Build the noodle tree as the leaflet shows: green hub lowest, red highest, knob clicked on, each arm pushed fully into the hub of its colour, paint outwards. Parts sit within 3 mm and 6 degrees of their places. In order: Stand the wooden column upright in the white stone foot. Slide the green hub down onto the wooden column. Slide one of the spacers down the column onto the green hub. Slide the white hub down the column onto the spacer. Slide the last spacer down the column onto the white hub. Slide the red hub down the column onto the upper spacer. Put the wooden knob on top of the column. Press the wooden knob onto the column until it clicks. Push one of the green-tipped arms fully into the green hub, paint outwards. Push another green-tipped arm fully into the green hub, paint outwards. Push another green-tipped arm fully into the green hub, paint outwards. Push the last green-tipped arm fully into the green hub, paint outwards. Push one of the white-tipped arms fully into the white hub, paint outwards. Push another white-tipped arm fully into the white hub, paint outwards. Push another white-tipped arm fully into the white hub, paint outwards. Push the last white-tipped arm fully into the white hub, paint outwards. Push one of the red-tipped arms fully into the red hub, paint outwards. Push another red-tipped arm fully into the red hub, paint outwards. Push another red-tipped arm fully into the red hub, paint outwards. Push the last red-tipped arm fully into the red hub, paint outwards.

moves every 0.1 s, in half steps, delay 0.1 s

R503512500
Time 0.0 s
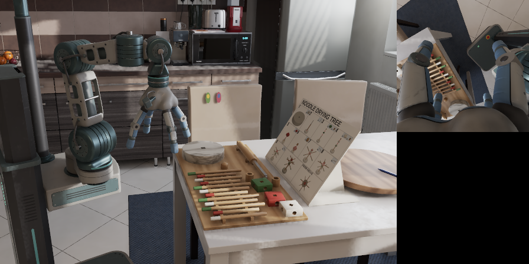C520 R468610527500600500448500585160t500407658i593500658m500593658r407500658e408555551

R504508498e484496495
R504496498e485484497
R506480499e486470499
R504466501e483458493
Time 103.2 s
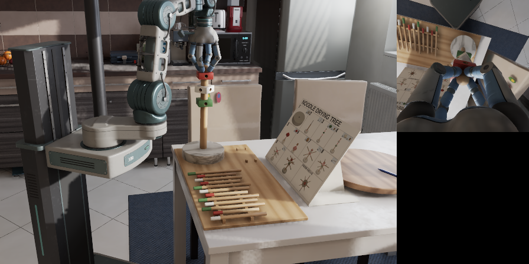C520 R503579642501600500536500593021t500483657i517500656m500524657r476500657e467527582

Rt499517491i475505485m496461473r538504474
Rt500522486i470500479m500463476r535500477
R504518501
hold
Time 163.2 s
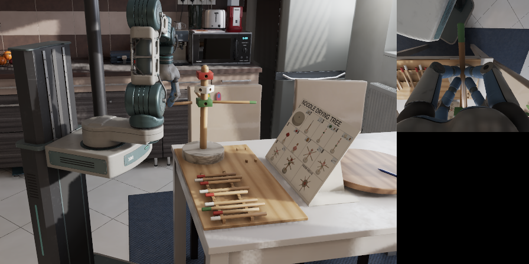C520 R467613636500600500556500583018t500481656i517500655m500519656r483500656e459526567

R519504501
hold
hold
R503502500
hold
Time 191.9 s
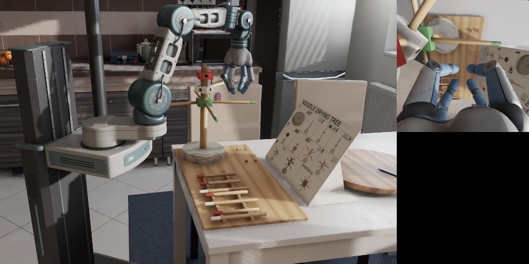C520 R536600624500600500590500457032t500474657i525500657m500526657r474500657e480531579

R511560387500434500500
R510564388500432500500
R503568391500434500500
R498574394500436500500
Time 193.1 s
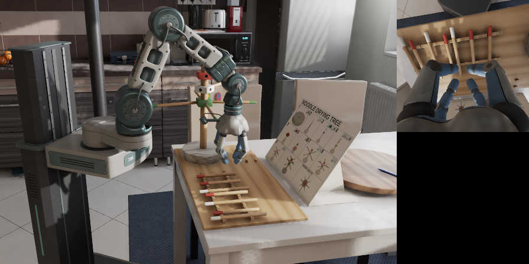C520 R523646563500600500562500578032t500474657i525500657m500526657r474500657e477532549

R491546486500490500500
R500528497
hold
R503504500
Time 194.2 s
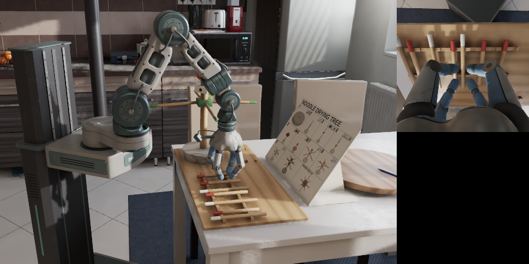C520 R521654560500600500556500583032t500474657i525500657m500526657r474500657e480534549

R503502500
hold
Rt500501500i499500500m500499500r501500500
Rt500504499i494500498m500494498r506500498
Rt500501500i499500500m500499500r501500500
Rt500504499i494500498m500494498r506500498
R503508500t500499500i500500501m500500501r499500500
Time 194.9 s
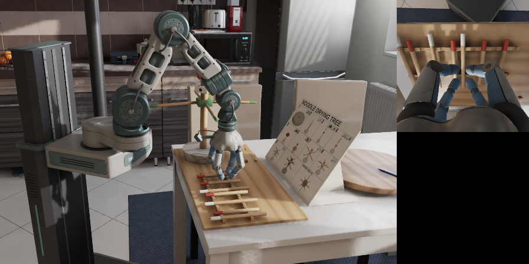C520 R521654560500600500556500583027t500476657i522500657m500523657r477500657e480534549

R503518500t500504499i494500498m500494498r505500498
R503532500t500499501i503500501m500502501r498500501
R503548500i503500501
R502556501r497500502
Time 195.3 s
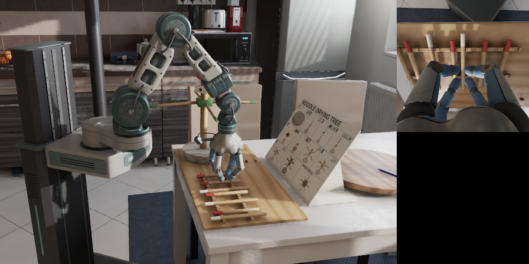C520 R521658559500600500556500583023t500478657i520500656m500520656r479500656e484537550

R502548501
R503534500
R503526500
R503522500
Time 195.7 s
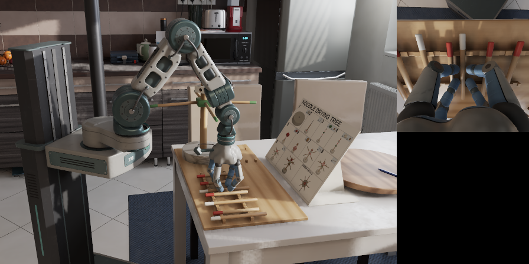C520 R521667560500600501556500583026t500477657i523500657m500523657r477500657e489541551

hold
hold
hold
Rt500498501r497500501
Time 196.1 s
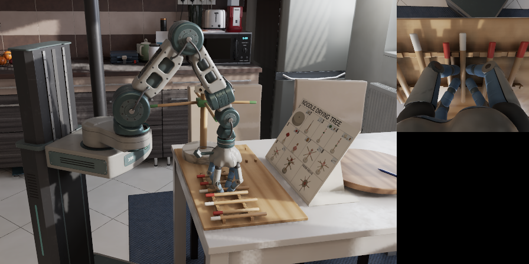C520 R520668560500600501556499583025t500478657i523500657m500523657r478500657e490542551

Rt500502501i496500500m500497500r501500501
Rt500504501i495500500m500496500r503500501
Rt500504500i495500500m500495500r504500500
R502506497t500501500i499500500m500500501r504500500
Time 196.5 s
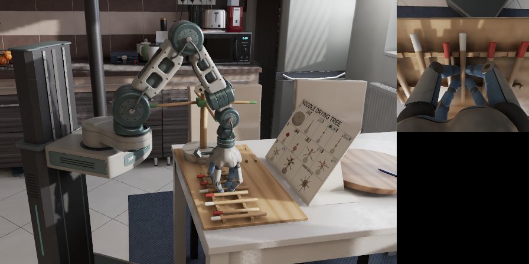C520 R521668560500600500556500583021t500480658i520500658m500521657r480500657e490542551

Rt500503498i495500498m500496498r503500498
Rt500507497i489500495m500490495r509500496
Rt500510495i484500492m500484492r514500493
Ri484500492
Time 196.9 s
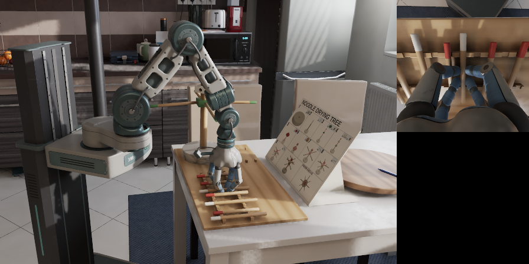C520 R521669560500600500556499583018t500482657i519500657m500519657r482500657e490542551

Rt500508496i487500493m500487493r511500494
R503496500t500506497i490500495m500490495r508500496
R503484500
R502462501t500506498
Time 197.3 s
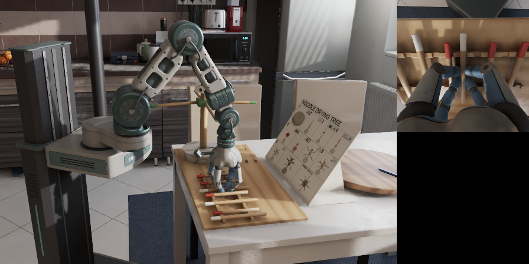C520 R520667559500600500556500583017t500482657i519500657m500519657r482500657e489541551

R499442504500502500500
R491420513500510500500
R483402523499518502500t500507496i488500494m500488494r511500495
R476392529499524502500t500508496i486500493m500487494r512500494
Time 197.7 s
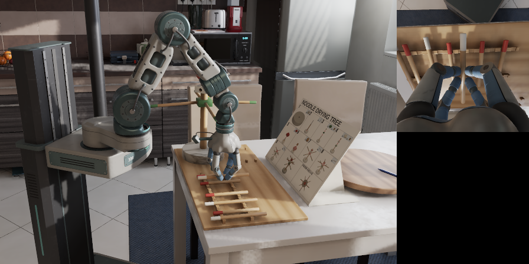C520 R518650562501600500562499578017t500483657i519500657m500519657r482500657e476532550

R472390534499528502500t500509495i485500492m500486493r513500493
R470390538500530503500i485500493
R471390543500528503500
R473394550500528503500t500508496
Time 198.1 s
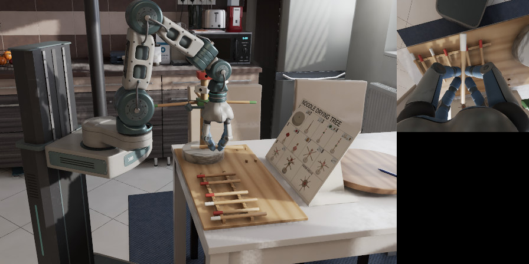C520 R511626570501600500577500564016t500483657i518500657m500518657r483500656e456526547

R473398557500528503500e432498475
R474404570500526503500
R475412578500526503500
R476422591502524501500
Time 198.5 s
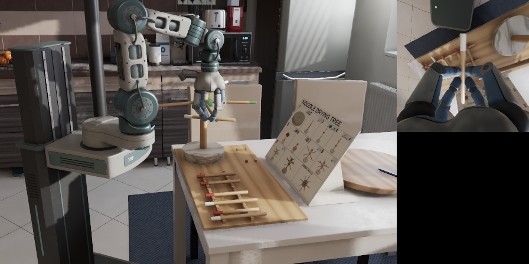C520 R505605584501600500588499548016t500483657i518500657m500518657r483500656e448526546

R474432600502522501500
R470440605500522503500
R467448610500520503500
R458454608500520503500
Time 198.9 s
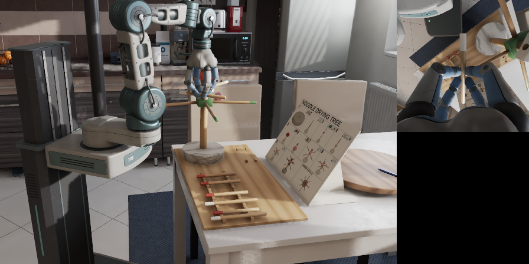C520 R498591605500600500594500533016t500483657i518500657m500518657r483500656e452526552

R446460604502518501500
R437470603502518501500
R430480602502516501500
R430494602500512503500
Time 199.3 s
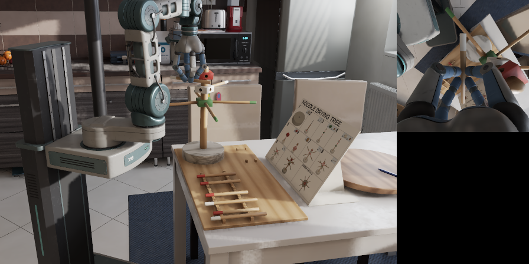C520 R485584627501600500598499520016t500483657i518500657m500518657r483500656e457526561

R434508603500510503500
R448528605
R461546608
R481556597502498501500
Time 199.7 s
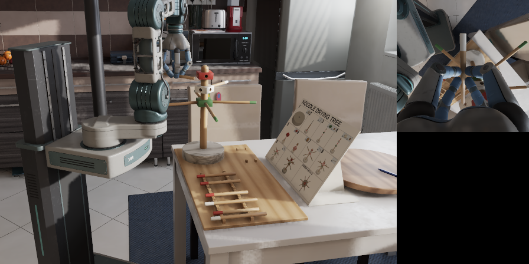C520 R473588649500600499599500516016t500483657i518500657m500518657r483500656e460526578

R496558584503496500500
R514548555503496500500
R527534527
R531520505
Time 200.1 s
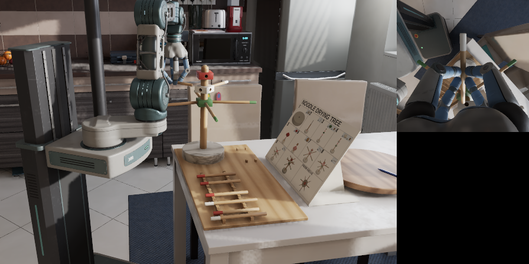C520 R474597662500600499598500518016t500483657i518500657m500518657r483500656e462527590

R528510493502498501500t500506497i487501493m501488494r510501495
Rt500505498i489501494m501490495r508501496
R508504496m501490495
Ri490501495m501490495r508501496
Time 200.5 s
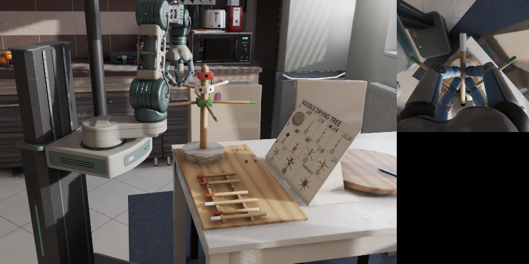C520 R477598661500600500598500519017t500482657i518500657m500519657r482500656e463527590

Rm501490495r508501496
Rm501490495r508501496
Rm501490495r508501496
Rm501490495r508501496
Rm501490495
Rm501490495
R505502496m501490495
R508500493502498501500m501490495
R510500493m501490495
